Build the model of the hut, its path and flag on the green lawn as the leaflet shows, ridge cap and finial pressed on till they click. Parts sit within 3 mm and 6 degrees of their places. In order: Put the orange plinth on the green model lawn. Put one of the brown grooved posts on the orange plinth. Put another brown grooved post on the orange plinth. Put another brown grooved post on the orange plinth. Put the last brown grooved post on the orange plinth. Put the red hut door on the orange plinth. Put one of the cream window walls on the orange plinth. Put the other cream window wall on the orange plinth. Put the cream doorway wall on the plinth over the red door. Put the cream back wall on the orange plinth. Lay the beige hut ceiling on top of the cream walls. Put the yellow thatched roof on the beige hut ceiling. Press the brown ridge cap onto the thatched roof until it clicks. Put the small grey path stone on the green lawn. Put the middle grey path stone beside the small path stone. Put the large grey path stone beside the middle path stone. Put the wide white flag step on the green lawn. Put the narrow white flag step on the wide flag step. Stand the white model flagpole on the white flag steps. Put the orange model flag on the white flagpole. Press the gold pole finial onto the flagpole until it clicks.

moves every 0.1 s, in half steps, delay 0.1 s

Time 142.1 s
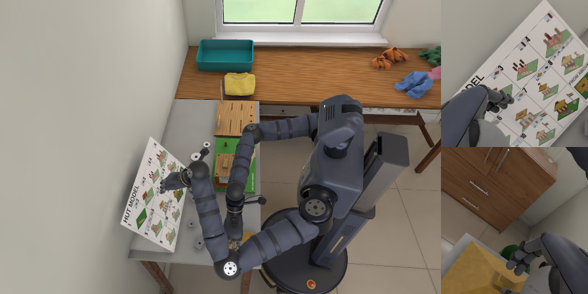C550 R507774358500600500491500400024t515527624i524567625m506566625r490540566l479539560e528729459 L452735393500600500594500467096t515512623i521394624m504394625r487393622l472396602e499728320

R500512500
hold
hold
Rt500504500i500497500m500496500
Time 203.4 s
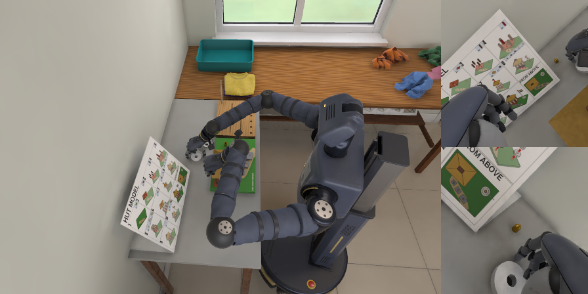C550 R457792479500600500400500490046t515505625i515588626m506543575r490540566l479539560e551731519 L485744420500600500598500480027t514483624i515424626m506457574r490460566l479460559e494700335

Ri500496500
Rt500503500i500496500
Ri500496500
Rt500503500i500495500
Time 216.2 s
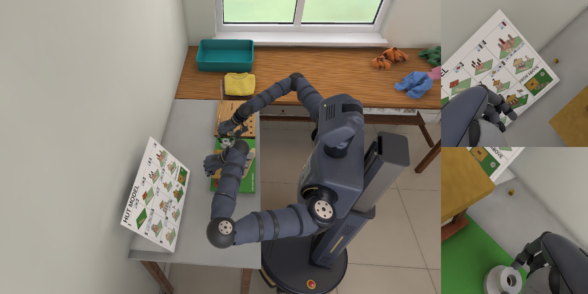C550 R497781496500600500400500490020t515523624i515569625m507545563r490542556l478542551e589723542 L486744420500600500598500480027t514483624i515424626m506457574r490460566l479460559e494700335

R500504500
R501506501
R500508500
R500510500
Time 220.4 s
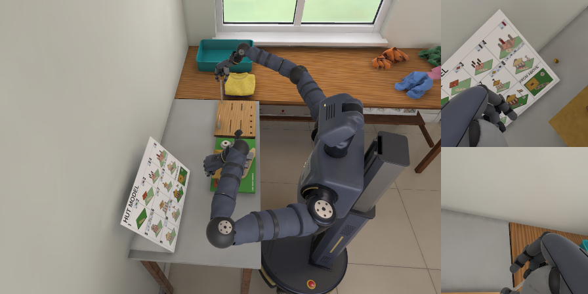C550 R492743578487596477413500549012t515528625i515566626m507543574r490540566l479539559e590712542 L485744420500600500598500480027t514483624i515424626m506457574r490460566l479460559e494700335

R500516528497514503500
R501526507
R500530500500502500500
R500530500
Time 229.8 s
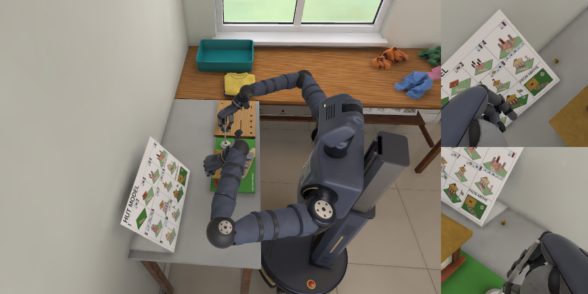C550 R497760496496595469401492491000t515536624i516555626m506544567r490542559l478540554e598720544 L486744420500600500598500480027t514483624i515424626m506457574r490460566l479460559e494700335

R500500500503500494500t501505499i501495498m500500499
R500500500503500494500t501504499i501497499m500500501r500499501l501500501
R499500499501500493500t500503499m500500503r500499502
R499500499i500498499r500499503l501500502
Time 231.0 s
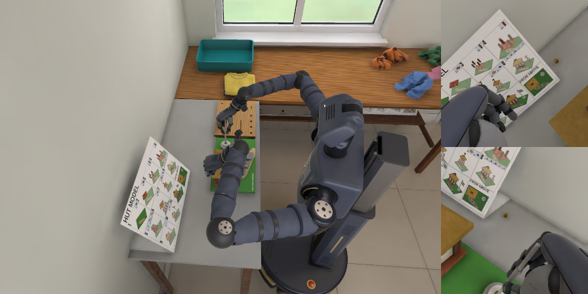C550 R497765496501596471400498490000t515536624i516555626m506544568r490541560l479540554e595721543 L486744420500600500598500480027t514483624i515424626m506457574r490460566l479460559e494700335

R500516500t500503499i500497499m500500501r500500501l500500501
Rt500505499i500495499
Rt501508498i501493498m500500501
Rm500500498r500501499l500500499
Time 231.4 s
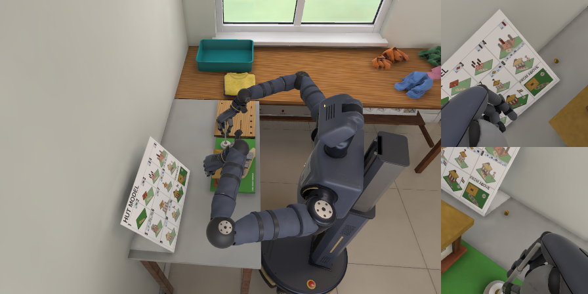C550 R497767496501596471400498490000t515536624i516555626m506544568r490541561l478540555e595722543 L486744420500600500598500480027t514483624i515424626m506457574r490460566l479460559e494700335

Rt501505498i501494498
Rt500503499i500497499m500500499r500500499
Rt500501500i500499500m500500501r500499501l500500501
Rt500499500i500501500m500500502
Rt500498500i500502500
R500502500t500497500i500503500
Rt500496500i499504500
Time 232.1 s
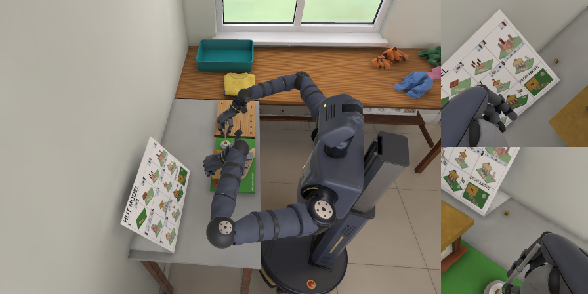C550 R497767496501596471400498490001t515534624i516557626m507544568r490541561l478540555e595722543 L486744420500600500598500480027t514483624i515424626m506457574r490460566l479460559e494700335

Ri499506500m500500502r500500502l500500502
Rm500499503l501499503
Rm500499504r500500503
Rl501499503
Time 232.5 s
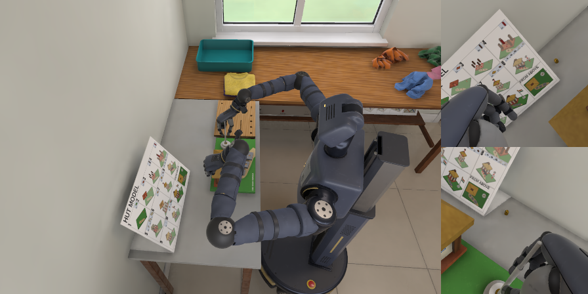C550 R497767496501596471400498490007t515531624i515562626m507544571r490541563l478540557e595722543 L486744420500600500598500480027t514483624i515424626m506457574r490460566l479460559e494700335

R501496499m500500502r500500502
R501480499r500500502e501484501
R500464500m500500501e501480501
R500454500
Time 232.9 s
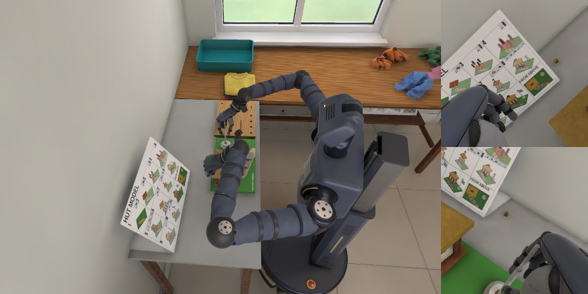C550 R497764496501596471400498490008t515531624i515563626m507543573r490541565l479539560e595721543 L485744420500600500598500480027t514483624i515424626m506457574r490460566l479460559e494700335

R500452500
R500448500
R500452500
R500462506503502500500
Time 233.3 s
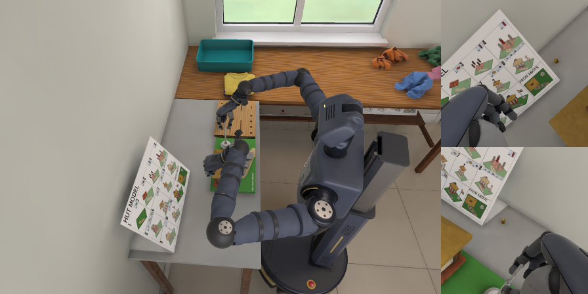C550 R497754496501596471400498491008t515531624i515563626m507543574r490541566l479539560e595717543 L485744420500600500598500480027t514483624i515424626m506457574r490460566l479460559e494700335

R498476516506504500500t500497500i500503500
R495500544508506500500t500496500i500504500
R489524572513508499500t500496500
R481544586516508499500
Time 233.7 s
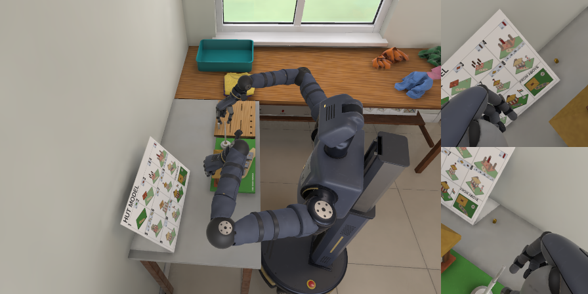C550 R496751503500597476400499494012t515528624i515566626m507543574r490541566l479539560e595716543 L486744420500600500598500480027t514483624i515424626m506457574r490460566l479460559e494700335

R475554586517510500500
R469564577520512500500
R468568568521512499500e476508495
R477568551521512499500
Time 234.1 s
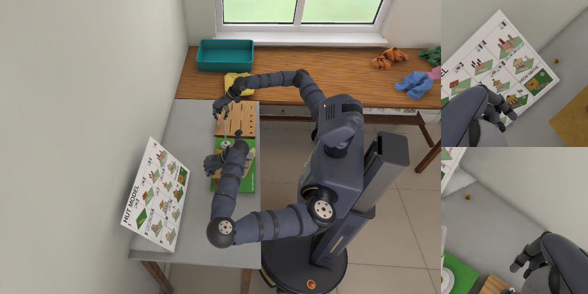C550 R490764522500599489400500502014t515526625i515567626m507543574r490541566l479539560e594719543 L486744420500600500598500480027t514483624i515424626m506457574r490460566l479460559e494700335

R487560535520510500500
R496546516511506500500
R499532501
R499516499
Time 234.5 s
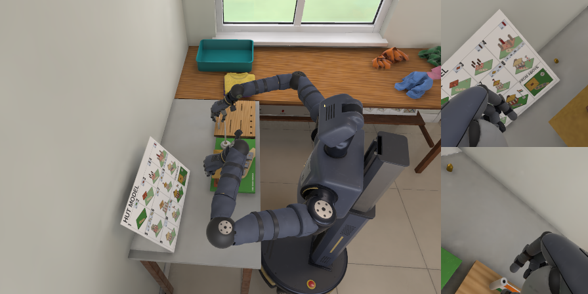C550 R488776529500600500400500508014t515526625i515567626m507543574r490541566l479539560e591721542 L486744420500600500598500480027t514483624i515424626m506457574r490460566l479460559e494700335

hold
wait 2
R501506499
R500514500501500499500
R500520500
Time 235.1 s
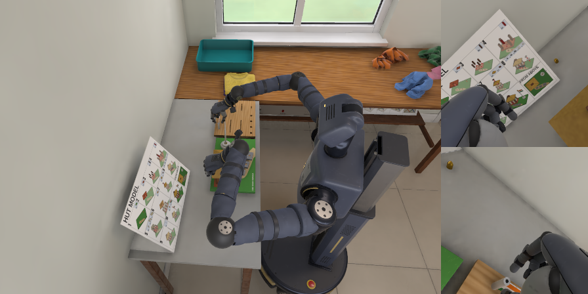C550 R488777529500600500400500508014t515526625i515567626m507543574r490541566l479539560e591722542 L486744420500600500598500480027t514483624i515424626m506457574r490460566l479460559e494700335

R500518500
R500516500
R500512500
hold
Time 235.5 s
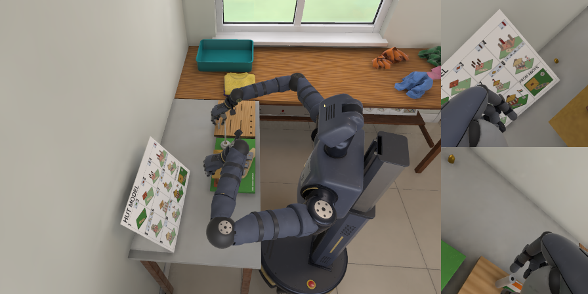C550 R488781529501600500400501508014t515526625i515567626m507543574r490541566l479539560e590723542 L485744420500600500598500480027t514483624i515424626m506457574r490460566l479460559e494700335

R500502500
Rt500506500i500494500
Rt500507500i500493500
Ri500493500
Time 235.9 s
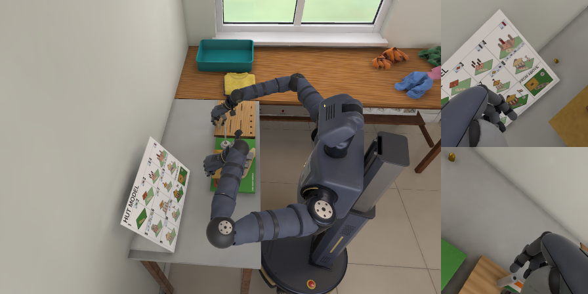C550 R488782529501600501400500508013t515527625i515566626m507543574r490541566l479539560e590724542 L485744420500600500598500480027t514483624i515424626m506457574r490460566l479460559e494700335

Rt500505500i500495500
Rt501502499i501496499
Rt501507498i502492497m500500498r500500499l500500498
R501496499t501509497i502489496m500500497r500500497
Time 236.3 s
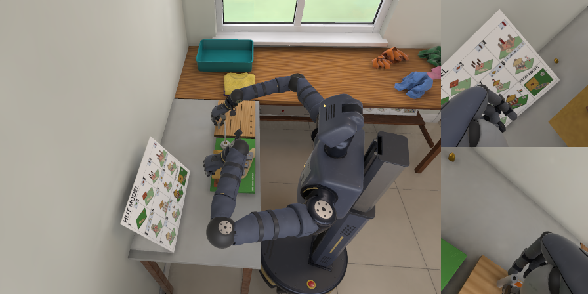C550 R488782529501600500400500508002t515534625i516559626m507543574r490541566l479539560e590724542 L485744420500600500598500480027t514483624i515424626m506457574r490460566l479460559e494700335

R501484499i501491497m500500497l501500497
R500470500m500500497r500500497
R500464500m500500497r500500497l501501497
R501462499m500500497
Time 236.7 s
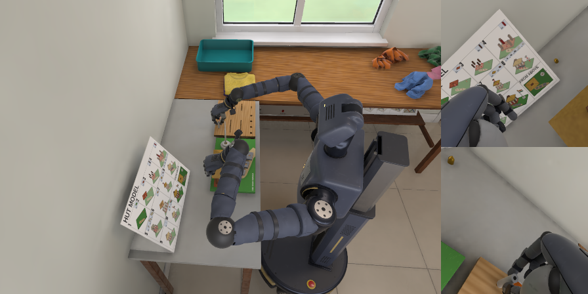C550 R487779529500600500400500508000t515535624i516557625m507543571r490541563l479539557e590723542 L485744420500600500598500480027t514483624i515424626m506457574r490460566l479460559e494700335

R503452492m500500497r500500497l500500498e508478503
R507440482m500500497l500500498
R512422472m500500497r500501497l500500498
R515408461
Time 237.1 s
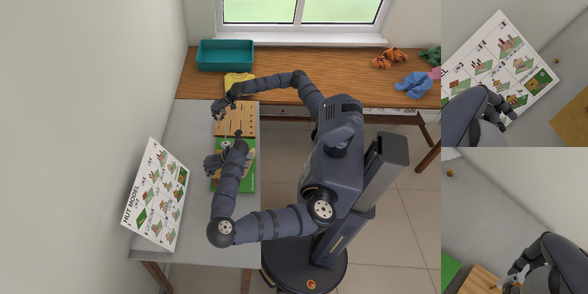C550 R489766526500600501400500508000t515535624i516557625m507544566r491541559l479540554e591717542 L485744420500600500598500480027t514483624i515424626m506457574r490460566l479460559e494700335

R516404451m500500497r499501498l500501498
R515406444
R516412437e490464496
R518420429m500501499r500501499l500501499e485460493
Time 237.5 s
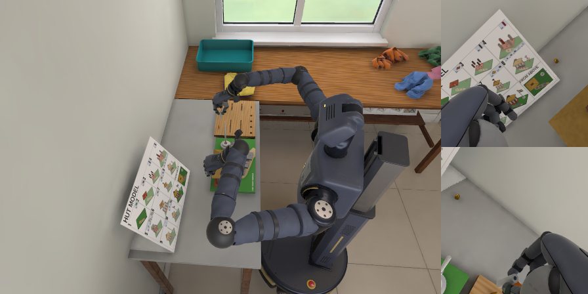C550 R492748517500600501400500508000t515535624i516557625m507544564r490542557l479541552e591713542 L486744420500600500598500480027t514483624i515424626m506457574r490460566l479460559e494700335

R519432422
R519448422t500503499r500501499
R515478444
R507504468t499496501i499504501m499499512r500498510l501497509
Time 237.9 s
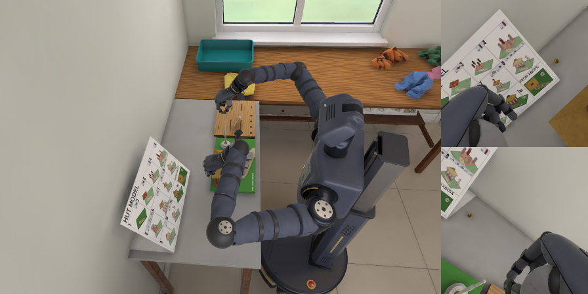C550 R496733500500600501400500508000t516540622i517552624m507545563r490542556l478542551e586705540 L486744420500600500598500480027t514483624i515424626m506457574r490460566l479460559e494700335

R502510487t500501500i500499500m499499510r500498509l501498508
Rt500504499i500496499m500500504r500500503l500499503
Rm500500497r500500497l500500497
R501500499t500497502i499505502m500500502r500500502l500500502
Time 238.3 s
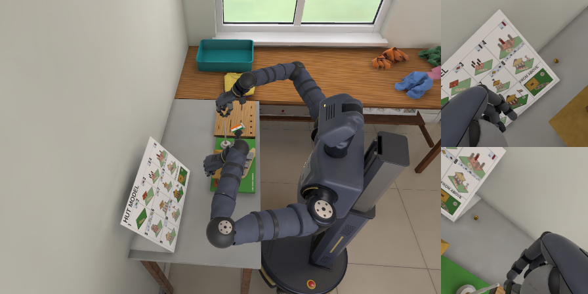C550 R497734496500600501400500508000t515540623i517552624m506544571r490541562l479540557e585705540 L485744420500600500598500480027t514483624i515424626m506457574r490460566l479460559e494700335

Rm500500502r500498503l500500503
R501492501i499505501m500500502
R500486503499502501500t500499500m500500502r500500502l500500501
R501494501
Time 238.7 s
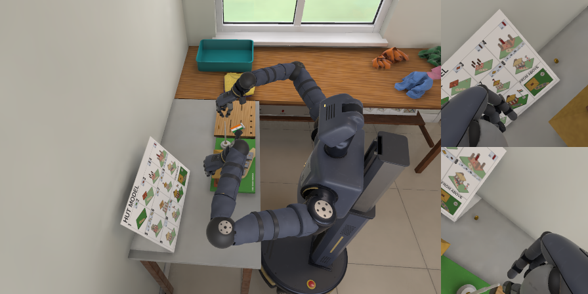C550 R497733496500600500400500508000t515537625i516557626m506544572r490539565l478539559e585705540 L485744420500600500598500480027t514483624i515424626m506457574r490460566l479460559e494700335

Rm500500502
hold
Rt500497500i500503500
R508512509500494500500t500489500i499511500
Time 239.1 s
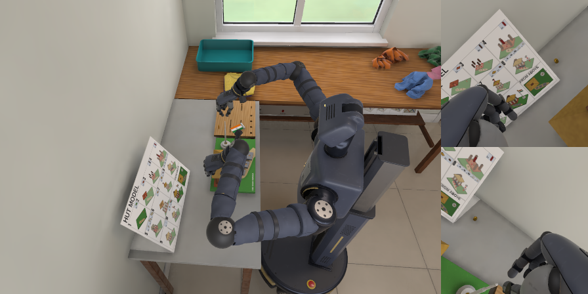C550 R497732496500600500400500509000t515537624i516557625m506543574r490540566l478539559e585705540 L486744420500600500598500480027t514483624i515424626m506457574r490460566l479460559e494700335

R518528521500486500500t500481500i499519500
R528544537500476500500t500478500i499522500
R535556547500466500500i500515500
R536560546500464500500
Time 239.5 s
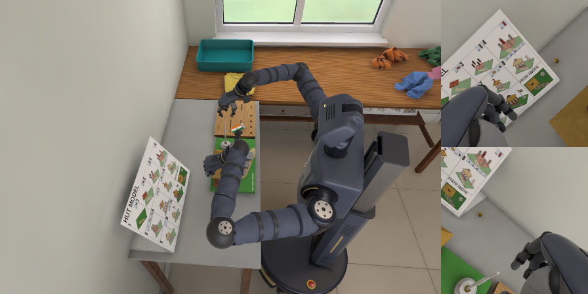C550 R501738501500600500400500498025t515519624i515575626m506544574r490540566l478539559e592709542 L485744420500600500598500480027t514483624i515424626m506457574r490460566l479460559e494700335

R533558543500464500500
R532554541500462500500
R529550539500462500500
R525546537500462500500
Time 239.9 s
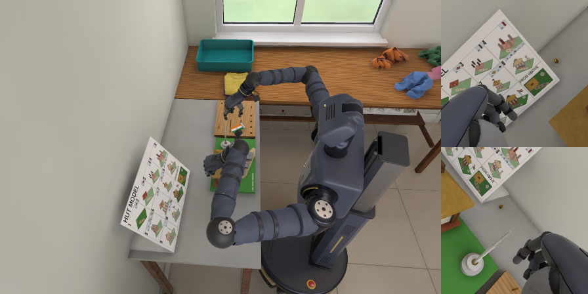C550 R508751510500600500405500470037t515511624i515582625m506544574r490540566l478539559e605715544 L486744420500600500598500480027t514483624i515424626m506457574r490460566l479460559e494700335

R524542533500462500500
R521538530500462500500
R519536529500462500500
R519534526500462500500
